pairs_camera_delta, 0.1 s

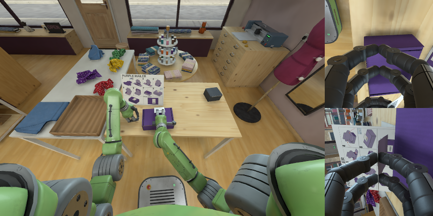R -16 31 754, -7 -51 86, 2 86 51, 0, tips 18 -7 146, 18 5 146, -18 5 146, -18 -7 146. L -185 65 736, 20 47 86, -6 -87 49, 0, tips 19 6 146, 18 -8 146, -18 -5 146, -18 7 146. Base. Camera 780, 0 -61 -79

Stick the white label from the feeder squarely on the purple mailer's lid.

R: position x=+2 y=+0 z=+1 rotation rx=+0.0 ry=-0.1 rz=+0.1 thumb thumb_x=+0 thumb_y=+9 thumb_z=-4 index index_x=+0 index_y=-12 index_z=-6 middle middle_x=+0 middle_y=-10 middle_z=-4 ring ring_x=+0 ring_y=+14 ring_z=-7 | L: position x=+2 y=-1 z=+1 rotation rx=-0.1 ry=-0.1 rz=+0.1 grip=+1 thumb thumb_x=+0 thumb_y=-3 thumb_z=-1 index index_x=+0 index_y=+4 index_z=-1 middle middle_x=+0 middle_y=+4 middle_z=-2 ring ring_x=+0 ring_y=-3 ring_z=-2
